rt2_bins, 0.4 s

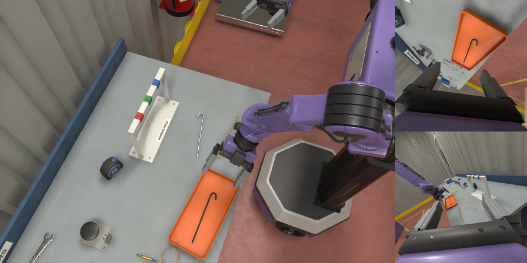R 446 -104 271, 35 93 -7, 90 -36 -24, 94. L 394 399 140, 27 63 -73, -95 3 -32, 94. Camera 337 733 1101, 16 -42 -89, -94 -35 -1

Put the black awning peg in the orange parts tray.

0 128 128 128 128 128 128 0 128 128 128 128 128 128 1
